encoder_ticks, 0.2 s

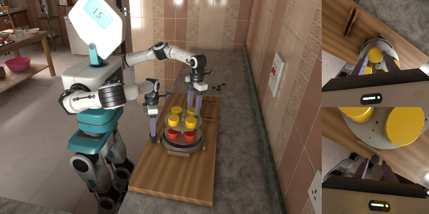R joints 117 25 -111 116 -71 72 -119, 365 -74 107, -1 0 -100, 36 -93 0, 51. L joints 111 2 -104 49 -64 93 -93, 557 23 200, -2 -2 -100, 66 -75 0, 57. Torso joints 383. Base. Camera 652 -1007 832, -22 83 -51, 97 24 -1
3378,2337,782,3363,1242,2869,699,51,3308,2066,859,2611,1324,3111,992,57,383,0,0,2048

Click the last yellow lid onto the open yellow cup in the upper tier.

3378,2337,782,3363,1242,2869,700,51,3324,2065,859,2624,1318,3115,1005,47,384,0,0,2048
